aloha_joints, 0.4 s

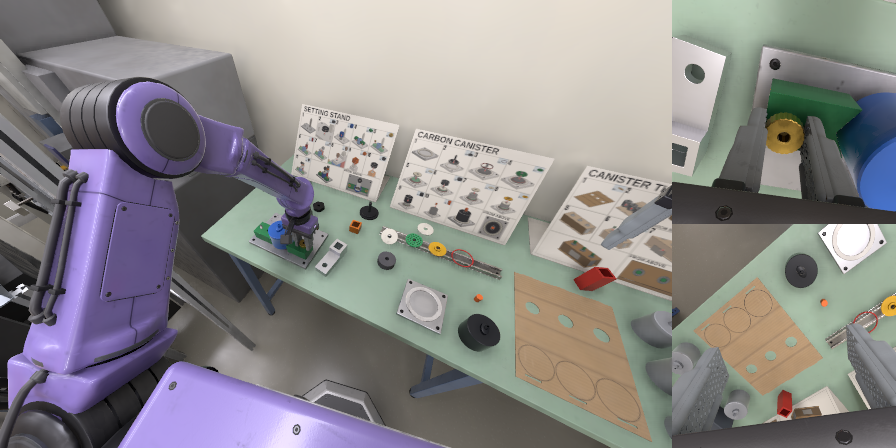R joints 170 69 49 111 64 152 -162, 352 -330 417, 0 0 -100, 64 77 0, 94. L joints 135 6 8 101 -6 -41 15, 508 220 69, 0 0 -100, 19 98 0, 29. Torso joints 815. Base. Camera 126 19 648, 63 16 -76, 24 -97 0
[2.352, 0.101, 0.142, 1.761, -0.108, -0.723, 0.263, 0.31, 2.966, 1.196, 0.862, 1.945, 1.114, 2.646, -2.829, 1.00, 0.815, 0.000, 0.000, 0.000]

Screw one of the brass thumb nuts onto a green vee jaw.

[2.302, 0.311, 0.306, 1.764, -0.481, -0.828, -0.498, 0.20, 2.969, 1.196, 0.861, 1.945, 1.112, 2.648, -2.831, 1.00, 0.815, 0.000, 0.000, 0.001]
